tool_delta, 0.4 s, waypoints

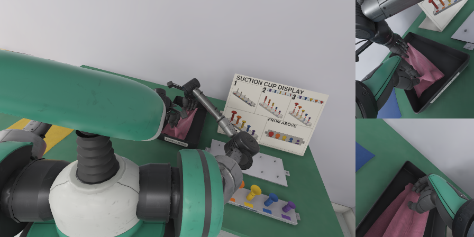R 113 597 740, -4 99 -10, 28 11 95, 33, tips 15 22 124, 21 68 125, 5 70 125, -12 72 121, -28 74 109. L 46 559 580, 0 100 1, -57 1 -82, 0, tips 14 -36 125, 22 -50 125, 4 -51 127, -12 -47 122, -28 -49 110. Base. Camera 619, 8 67 74, 99 -11 0

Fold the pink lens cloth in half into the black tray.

R500501503501500500506t500500500i500508501m499503501r500500500l500500500 L502506510499500500501t502485495i499507498m500507497r500499500l500500500 B500500500
